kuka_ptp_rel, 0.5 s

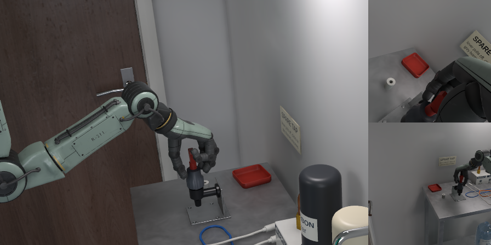R joints -18 -7 119 6 -75 -9, 482 172 139, 0 0 -100, 89 46 0, 39, tips 19 27 149, 31 85 150, 8 86 150, -14 48 80. Torso joints 822. Camera 467 -1144 821, 1 92 -39, 99 -6 -12

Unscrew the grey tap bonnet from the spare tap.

PTP_REL {A1 -12.47, A2 1.09, A3 -1.03, A4 -26.36, A5 -6.84, A6 42.29}
